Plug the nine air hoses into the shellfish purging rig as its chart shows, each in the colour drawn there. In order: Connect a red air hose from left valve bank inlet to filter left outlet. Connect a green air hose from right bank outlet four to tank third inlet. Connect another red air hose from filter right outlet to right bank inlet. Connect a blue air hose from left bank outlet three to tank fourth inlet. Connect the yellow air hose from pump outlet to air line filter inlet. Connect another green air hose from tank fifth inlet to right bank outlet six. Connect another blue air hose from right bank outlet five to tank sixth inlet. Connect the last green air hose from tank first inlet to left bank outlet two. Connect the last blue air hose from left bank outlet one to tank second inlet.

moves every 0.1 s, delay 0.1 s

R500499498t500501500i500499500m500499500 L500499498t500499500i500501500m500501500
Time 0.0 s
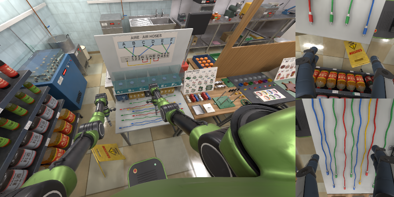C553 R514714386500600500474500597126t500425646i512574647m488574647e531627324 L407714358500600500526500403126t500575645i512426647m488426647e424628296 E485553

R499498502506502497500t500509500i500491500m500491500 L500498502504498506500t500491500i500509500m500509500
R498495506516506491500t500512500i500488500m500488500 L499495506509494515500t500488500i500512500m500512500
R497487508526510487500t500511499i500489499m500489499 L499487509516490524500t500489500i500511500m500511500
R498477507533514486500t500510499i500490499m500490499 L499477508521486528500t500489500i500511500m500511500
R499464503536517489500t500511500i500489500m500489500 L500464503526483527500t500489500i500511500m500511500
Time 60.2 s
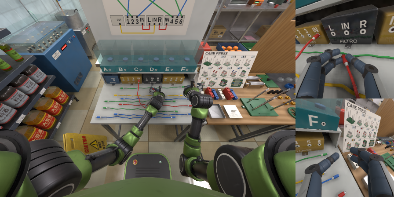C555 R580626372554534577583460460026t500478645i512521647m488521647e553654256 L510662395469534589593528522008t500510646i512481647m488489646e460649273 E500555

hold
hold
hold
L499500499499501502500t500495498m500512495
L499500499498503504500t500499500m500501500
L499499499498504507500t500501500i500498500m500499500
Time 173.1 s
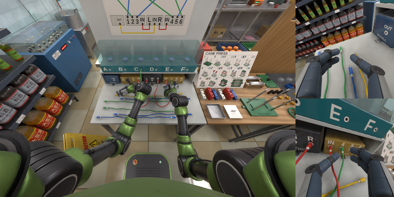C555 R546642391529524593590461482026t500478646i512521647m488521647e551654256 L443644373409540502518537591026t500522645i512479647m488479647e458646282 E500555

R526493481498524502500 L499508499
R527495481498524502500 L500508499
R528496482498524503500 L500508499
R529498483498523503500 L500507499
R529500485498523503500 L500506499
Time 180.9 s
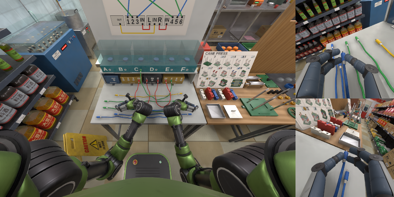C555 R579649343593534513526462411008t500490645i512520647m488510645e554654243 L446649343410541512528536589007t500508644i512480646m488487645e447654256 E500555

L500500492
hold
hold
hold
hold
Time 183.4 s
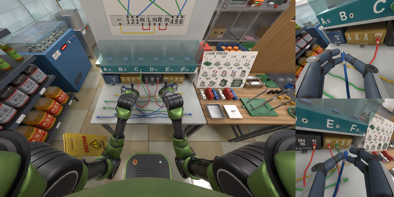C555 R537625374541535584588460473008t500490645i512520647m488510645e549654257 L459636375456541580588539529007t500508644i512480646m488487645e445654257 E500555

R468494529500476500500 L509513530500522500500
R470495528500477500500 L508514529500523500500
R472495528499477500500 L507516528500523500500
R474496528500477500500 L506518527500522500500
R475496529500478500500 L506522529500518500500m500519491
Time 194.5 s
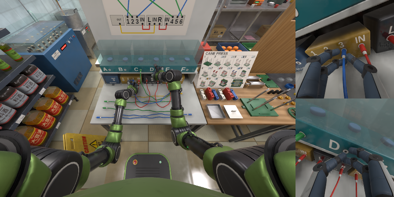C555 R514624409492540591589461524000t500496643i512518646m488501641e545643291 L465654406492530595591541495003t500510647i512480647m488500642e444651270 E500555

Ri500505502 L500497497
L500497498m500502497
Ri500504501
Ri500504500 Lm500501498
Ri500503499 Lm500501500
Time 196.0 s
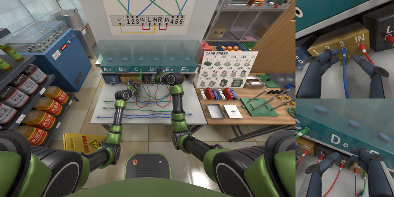C555 R516624402492540591589461525026t500478645i512521647m488521647e546646286 L466654405492529595591541496033t500528644i512479647m488478647e444652270 E500555

R512506475500504500500 Lt500497501
R513507477501507500500 L500499498t500497500
R513507480501508500500 L500499498t500497500
R512508483501510500500 L500496494
R511508485501510500500 L500493490t500498500
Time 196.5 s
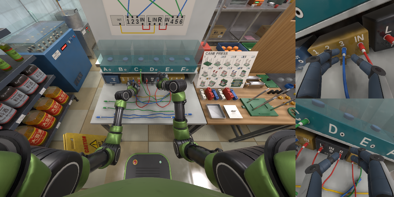C555 R521627392499539592590461518026t500478645i512521647m488521647e548650276 L466654405492529595591541495028t500524645i512479647m488479647e444652269 E500555

R510509487501510500500 L500488484
R511509488501510500500 L498484479
R511509489501510500500 L493479474500498500500
R511510490501510500500 L487475471500496500500
R510511492501510500500 L482471471500489499500
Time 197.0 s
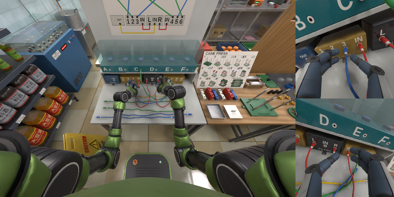C555 R526631387512538592592461504026t500478645i512521647m488521647e549652267 L465649398492529595591541496026t500522645i512479647m488479647e444653265 E500555

R511512493501510500500 L478471473500483499500
R511512494501510500500 L477473477500478499500
R511512494501510500500 L476478481499476499500
R510512495501510500500 L476481485499475499500
R509512496501510500500 L476483488499475499500
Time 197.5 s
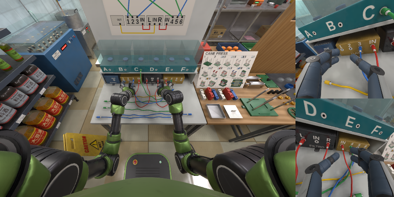C555 R531636384525537589592461490026t500478645i512521647m488521647e549653261 L456638388470530591590540517026t500522645i512479647m488479647e444654259 E500555

R509513497501510500500 L476485490500475499500
R508514498501510500500 L475488491500475499500
R508513499501510500500 L475492492500475499500
R507513499501510500500 L476495493500476499500
R506513500501510500500 L477499495500476499500
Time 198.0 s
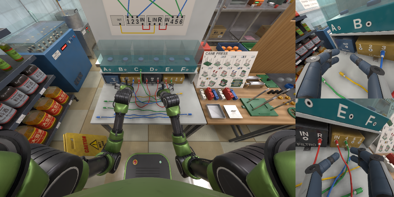C555 R535641384538536585589461476026t500478645i512521647m488521647e550654258 L444632383440531574579539547026t500522645i512479647m488479647e446653263 E500555

R505513501501509500500 L478503496499476499500
R504511502501508500500 L481507497499475499500
R503509502501507500500 L483512498499475499500
R502507501501506500500 L486516499499476499500
R502506501501505500500 L488519500499478499500
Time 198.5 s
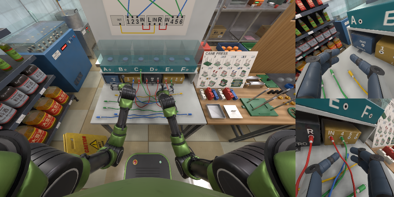C555 R538647384549535580585462464026t500478645i512521647m488521647e549654257 L435634381419533548558538572026t500522645i512479647m488479647e448651270 E500555

R501505501501504500500 L491517500500483499500
L495513499500487499500
L497507499
R501500499 L499503499500497500500
hold
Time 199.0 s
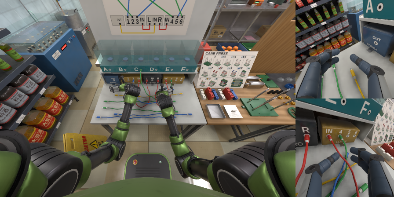C555 R538649385553534577583462459026t500478645i512521647m488521647e549654258 L431641381410535526539538584026t500522645i512479647m488479647e451649276 E500555

L500500499
hold
hold
R495492498500501500500t500497500i500502500m500502500 L497494499t500502500i500498500m500498500
R491486496499502501500 L494487498
R484480493496506503500t500498500 L488476497500503500500t500502500
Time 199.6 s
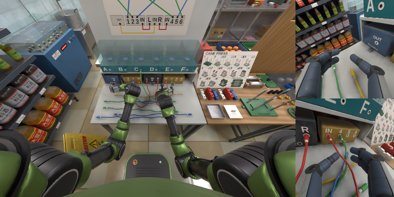C555 R538649385553534577583462459027t500478645i512521647m488522647e549654258 L431641381410534526539538584026t500522645i512479647m488478647e451649276 E500555

R481480490494510506500 L483468496500507500500
R476481485492514509500 L477460494500512500500
R473484482491516511500 L473456492500514500500
R471487479490516511500 L470453491500515500500
R470491477490516511500 L468453490500515501500
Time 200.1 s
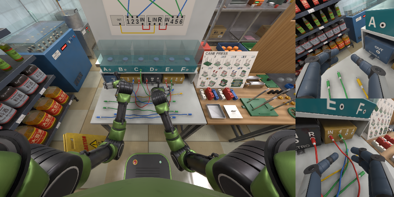C555 R530642380560546566580466451030t500476645i512523647m488523647e543652266 L423628380413535536548538579030t500524645i512477647m488477647e448650276 E500555

R469496476490516511500 L467454490500516501500
R469500476490517511500 L466456489500516501500
R469505477489517511500 L464459489500517500500
R471509478489517511500 L463463489500518500500
R474515480489516511500 L464472490500518500500
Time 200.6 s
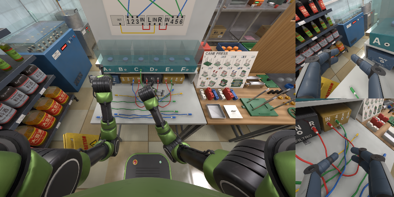C555 R517641370564564542572470437030t500476645i512523647m488523647e534648276 L409609376424535555565539565030t500524645i512477647m488477647e441649279 E500555

R477520483490516511500 L468482490500519501500
R481524486491516511500 L474497492499517501500
R485526490491515510500 L481506493500516501500
R491522494493511508500 L488511496500512500500
R495517497495508506500 L493511497500508500500
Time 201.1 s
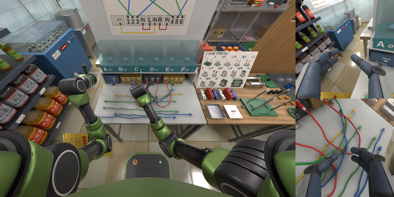C555 R507650363560578517560470426030t500476645i512523647m488523647e529645280 L397603373441534573579540546030t500524645i512477647m488477647e432648279 E500555

R498510498 L497507498500504500500
L499503498500502500500
hold
hold
hold
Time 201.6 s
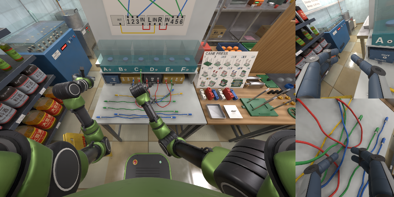C555 R506654362557582509556469423030t500476645i512523647m488523647e528645281 L395606373447534577583540540030t500524645i512477647m488477647e430649276 E500555

R501504498500501500500t500504500i500496500m500495500
R501509497500502500500t500505500i500495500m500494500
R501514495t500505500i500495500
R500515495500502500500t500504499i500497499m500496499
R501514496500502500500t500512496i500490497m500490497
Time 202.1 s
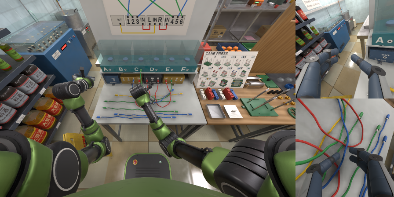C555 R506658361557582508555469422020t500481645i512518647m488518647e529645281 L395606373447535577583540540030t500524645i512477647m488477647e430649276 E500555

R501512498t500501500i500499500m500499500
R501510499
R501509499t500495502m500504501
R501506499
R501504499
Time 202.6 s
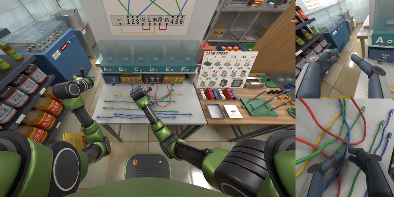C555 R505662360557582507553469421016t500484645i512516646m488516646e530646279 L395606373447535577583539540030t500524645i512477647m488477647e430649276 E500555

hold
Rt500497501
Rt500496501
Rt500498501i500491500m500491500
Rt500509500m500484495
Rt500516497
Ri500497500
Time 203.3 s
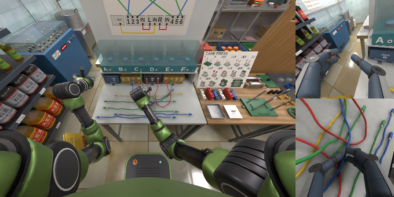C555 R505663361557582508553470421002t500489644i512510647m488507645e530646279 L395606373447535577583539540030t500524645i512477647m488477647e430649276 E500555

Rt500511497m500493497
Rt500512496m500487493
Rt500512496m500482491
Rt500513496m500482490
Rt500513496
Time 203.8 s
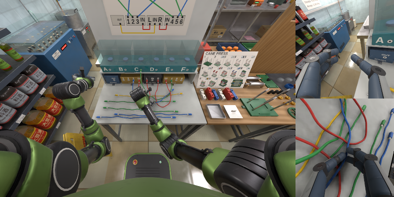C555 R505663361557582507553469421000t500494645i512512648m488508645e530646279 L395606373447535577583539540030t500524645i512477647m488477647e430649276 E500555

Rt500514495
hold
hold
R500494498t500513495
R498487498t500514495
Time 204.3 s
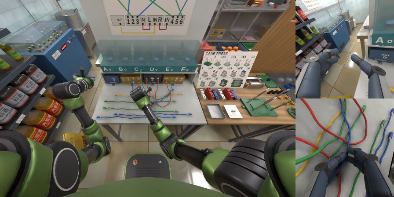C555 R505663361557582507553469421000t500496646i512513648m488509645e530646279 L395606373447535577583539540030t500524645i512477647m488477647e430649276 E500555

R495481498m500481490
R493478497
R490475497 L501499499
R487472496t500513494
R483470495
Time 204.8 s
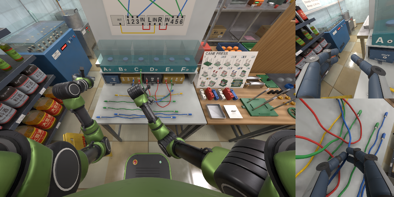C555 R503655360557582507553469421000t500497646i512511648m488510646e527645281 L395606373447535577583539540030t500524645i512477647m488477647e430649276 E500555

R481469495500501500500
R481469494
R480468494
R480468494500501500500
R481468495
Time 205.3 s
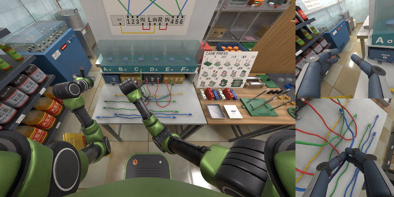C555 R494642358557582507553469421000t500498646i512509647m488510646e520640286 L395606373447535577583539540030t500524645i512477647m488477647e430649276 E500555

R483472495
R486476496
R491485497
hold
R500497499
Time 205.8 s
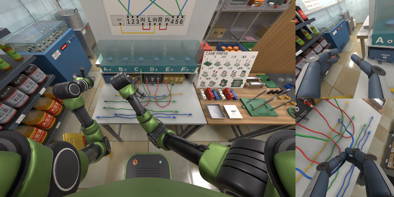C555 R488632356558581506552469420000t500498646i512509647m488510646e512634290 L395606373447535577583539540030t500524645i512477647m488477647e430649276 E500555

R501499499
hold
hold
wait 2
R502500499
hold
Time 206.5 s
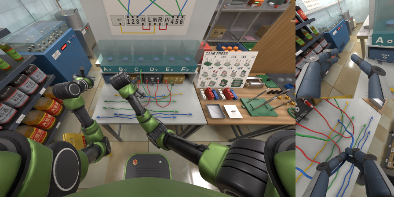C555 R488632356558581506552469420000t500498646i512509647m488510646e512634290 L395606373447535577583539540030t500524645i512477647m488477647e430649276 E500555

hold
hold
R501496501500501497500
R501491502501502494500
R501486503502502489500
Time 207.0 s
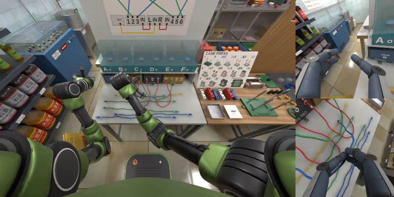C555 R488632357559581506551468420000t500498646i512509647m488510646e512634290 L395606373447535577583540540030t500524645i512477647m488477647e430649276 E500555

R501483504503503486500
R501482505503503484500
R503482505503504484500
R506487504502506486500
R509493503501508489500
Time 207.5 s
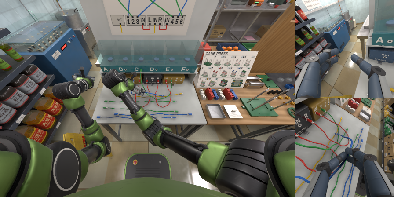C555 R489625359575566506540462417000t500498646i512509647m488510646e507630292 L395606373447535577583539540030t500524645i512477647m488477647e430649276 E500555

R512497502501509491500
R513499502502509492500
R513499501502508493500
R511500500502507495500
R507499500501504497500
